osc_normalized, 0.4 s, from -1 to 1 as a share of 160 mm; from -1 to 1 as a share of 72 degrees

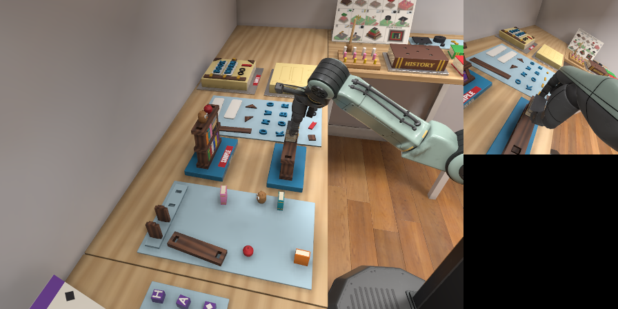R 480 -267 158, 18 -4 -98, -13 -99 2, 25, tips 20 26 149, 20 85 150, 8 54 76, -13 51 67. Camera 582 487 690, 9 -75 -66, -100 -9 -3

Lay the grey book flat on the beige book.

[0.001, -0.001, -0.024, 0.000, 0.000, 0.000, 0.82, -0.005, -0.063, 0.014, -0.014, 0.058, 0.012, 0.000, 0.000, 0.000, 0.000, 0.000, 0.000]
